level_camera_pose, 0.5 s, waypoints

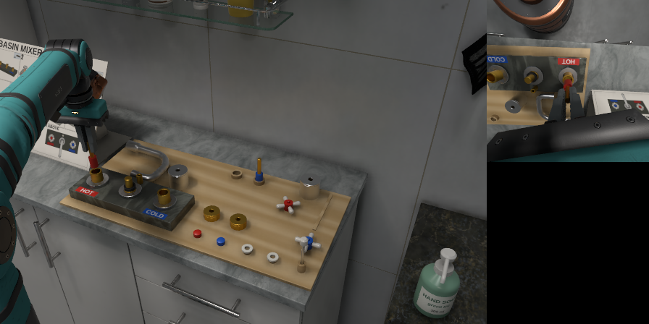R -377 633 953, 0 100 0, -98 0 17, 9. Base. Camera 779, -1 58 81, 100 1 0
R406658488500600500402500517009 B500500500

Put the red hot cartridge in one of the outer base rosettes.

R406664488500600500402500517000
